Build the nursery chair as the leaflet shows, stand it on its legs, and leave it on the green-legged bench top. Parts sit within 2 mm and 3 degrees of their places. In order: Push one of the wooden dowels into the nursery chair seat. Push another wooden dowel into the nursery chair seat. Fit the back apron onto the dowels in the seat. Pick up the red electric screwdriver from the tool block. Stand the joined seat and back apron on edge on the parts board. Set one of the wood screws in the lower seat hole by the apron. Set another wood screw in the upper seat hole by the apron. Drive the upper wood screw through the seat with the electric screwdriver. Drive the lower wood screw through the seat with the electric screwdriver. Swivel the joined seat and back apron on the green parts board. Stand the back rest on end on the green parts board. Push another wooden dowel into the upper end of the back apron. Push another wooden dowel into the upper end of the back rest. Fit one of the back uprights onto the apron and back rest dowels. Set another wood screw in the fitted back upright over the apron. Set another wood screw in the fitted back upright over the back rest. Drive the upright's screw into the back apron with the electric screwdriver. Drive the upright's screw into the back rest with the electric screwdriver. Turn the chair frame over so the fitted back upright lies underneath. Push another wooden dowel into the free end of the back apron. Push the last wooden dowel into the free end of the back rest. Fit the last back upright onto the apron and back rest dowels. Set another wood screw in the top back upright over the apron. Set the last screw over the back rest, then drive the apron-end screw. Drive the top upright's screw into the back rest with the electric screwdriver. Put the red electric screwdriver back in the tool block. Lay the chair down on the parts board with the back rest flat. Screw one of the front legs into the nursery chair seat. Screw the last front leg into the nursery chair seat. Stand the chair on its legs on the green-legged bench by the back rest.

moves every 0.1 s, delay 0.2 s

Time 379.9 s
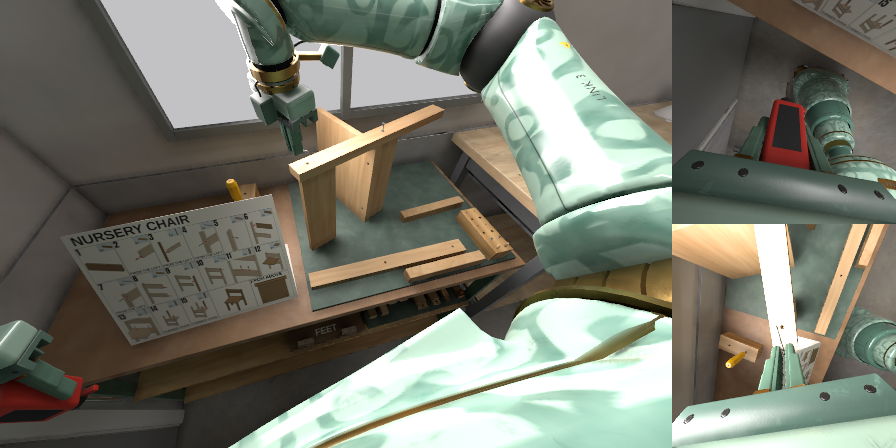C550 R480563349500598518567513427006e552519335 L398600252513596475589500545042e370555197 E473550

R505493503483511522500
R505492503483511522500
R505491504483511521500
R505491504484510521500
R505491505484510521500
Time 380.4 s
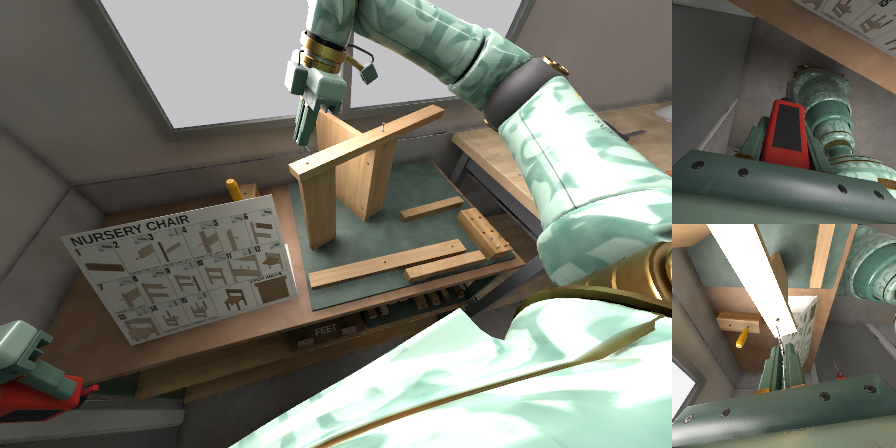C550 R482559351463593492545510411006e567534336 L398600252513596475589500545042e370555197 E473550

R505492504486509519500
R504495503489508515500
R502506502493505509500
R501516500497502504500
R500515500
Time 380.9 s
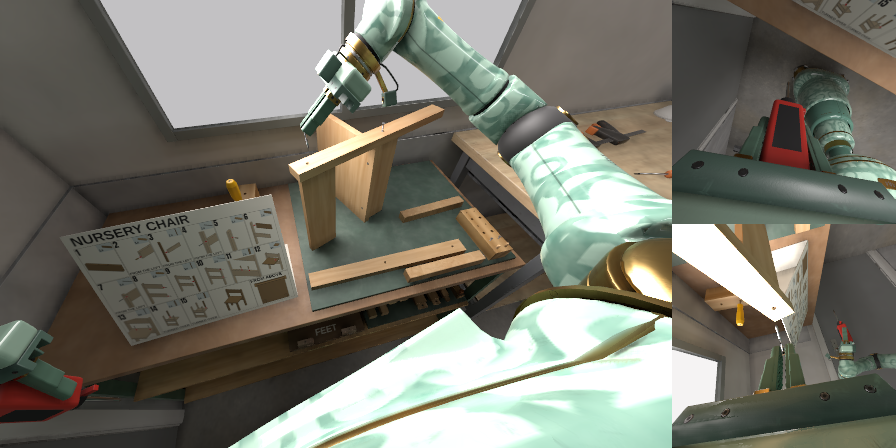C550 R484555353432570479527497404006e578547332 L398600252513596475589500545042e370555197 E473550

R500508500500500501500
hold
hold
hold
R499502500497500501500
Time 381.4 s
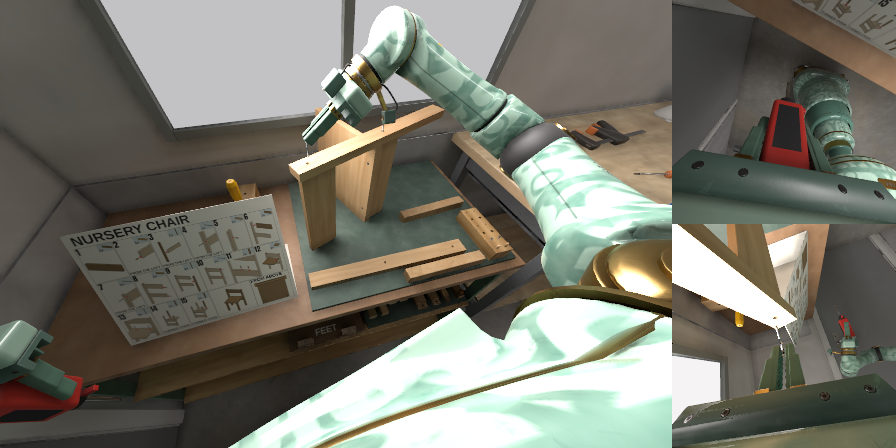C550 R484561353429567478526496403006e581552331 L398600252513596475589500545042e370555197 E473550

R498505500494500502500
R498507500495500502500
R499506500
hold
hold
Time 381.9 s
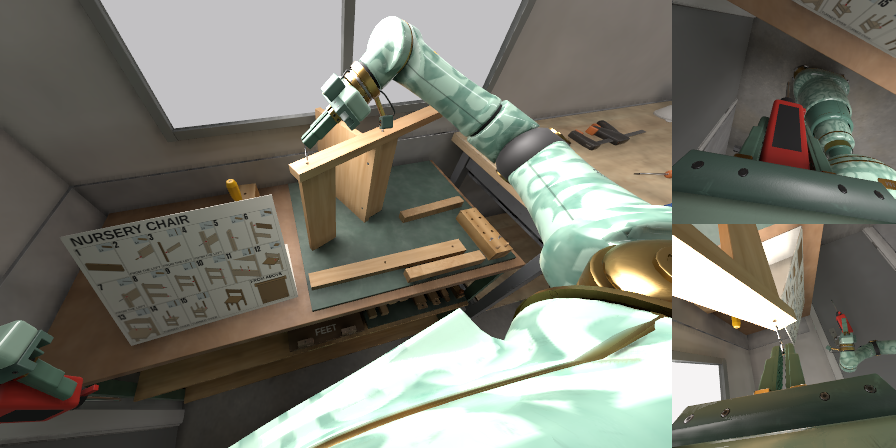C550 R483563353427564474526490404006e580553331 L398600252513596475589500545042e370555197 E473550

hold
R501501499
R501503499
R501504500
R500504500
R500505500
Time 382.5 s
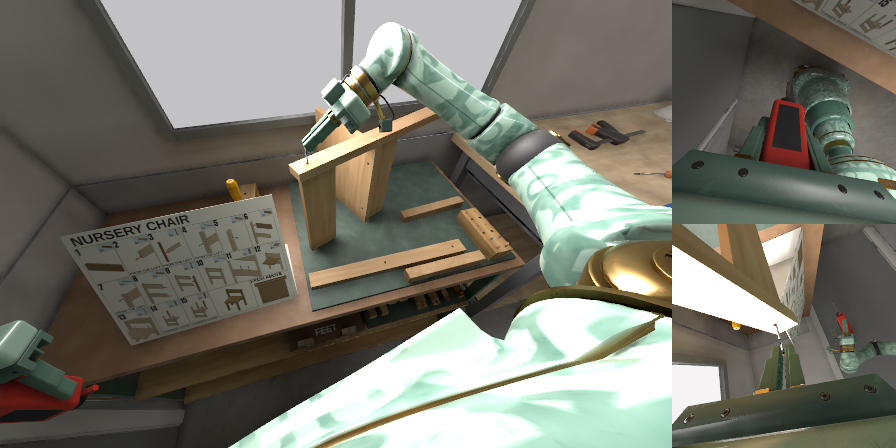C550 R483564353427564474526490404006e580554331 L398600252513596475589500545042e370555197 E473550

R500505499
hold
hold
hold
R501503500
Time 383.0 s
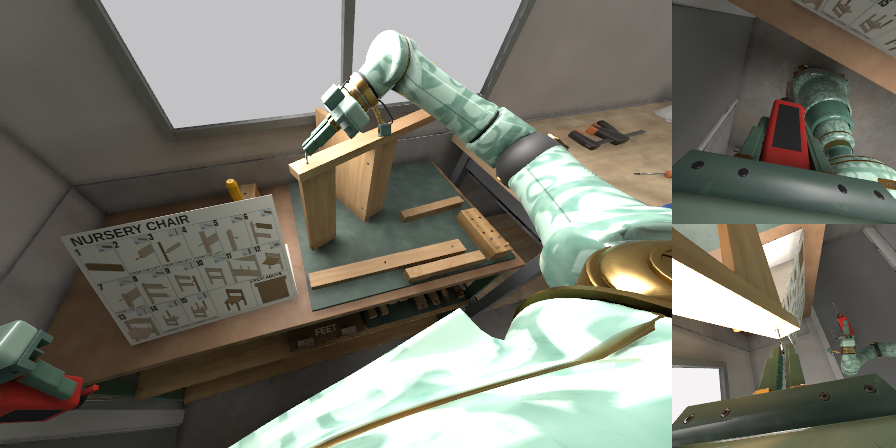C550 R483566353427564474526490404006e580555330 L398600252513596475589500545042e370555197 E473550

R501506500
R500508500
R500507499499500500514
R500505499
hold
hold
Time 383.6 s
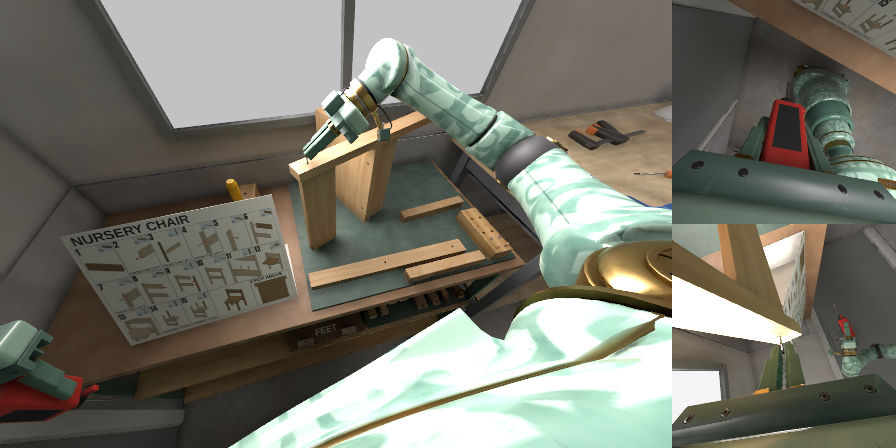C550 R483569353427564474526490404018e581557330 L398600252513596475589500545042e370555197 E473550

hold
hold
R501498500
R505490501
R508481502
R509478502
